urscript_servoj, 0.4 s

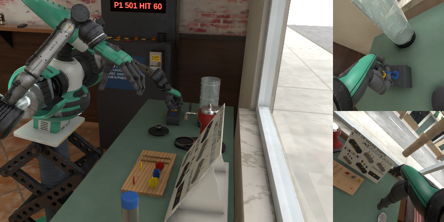R joints 111 79 -49 117 93 -105 36, 402 -326 406, 0 1 -100, 100 0 0, 96, tips 15 -12 123, 21 106 124, 4 106 125, -13 107 122, -28 104 102. L joints 116 86 -116 124 47 -77 78, 464 398 77, -7 9 -99, -83 -56 1, 0, tips 17 -37 105, 21 -55 107, 7 -43 65, -9 -41 58, -21 -40 52. Torso joints 198. Base. Camera 662 -1153 669, -14 92 -36, 99 16 2
servoj([1.9360, 1.3816, -0.8525, 2.0338, 1.6150, -1.8396, 0.6316]) # right
rq_move(0) # right
set_thumb([0.015, -0.012, 0.123]) # right
set_index([0.021, 0.106, 0.124]) # right
set_middle([0.004, 0.106, 0.125]) # right
set_ring([-0.013, 0.107, 0.122]) # right
set_little([-0.028, 0.104, 0.102]) # right
servoj([2.0202, 1.4952, -2.0303, 2.1585, 0.8239, -1.3403, 1.3643]) # left
rq_move(255) # left
set_thumb([0.017, -0.037, 0.105]) # left
set_index([0.021, -0.055, 0.107]) # left
set_middle([0.007, -0.043, 0.065]) # left
set_ring([-0.009, -0.041, 0.058]) # left
set_little([-0.021, -0.040, 0.052]) # left
set_torso([0.198])
set_base([0.000, 0.000, 0.0000])

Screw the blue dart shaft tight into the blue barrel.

servoj([1.9366, 1.3799, -0.8527, 2.0330, 1.6133, -1.8408, 0.6316]) # right
servoj([1.9680, 1.6901, -1.9561, 2.0832, 1.1954, -0.8374, 0.2854]) # left
set_thumb([0.019, -0.046, 0.101]) # left
set_index([0.021, -0.046, 0.103]) # left
set_middle([0.007, -0.044, 0.063]) # left
set_ring([-0.010, -0.042, 0.056]) # left
set_little([-0.021, -0.041, 0.052]) # left
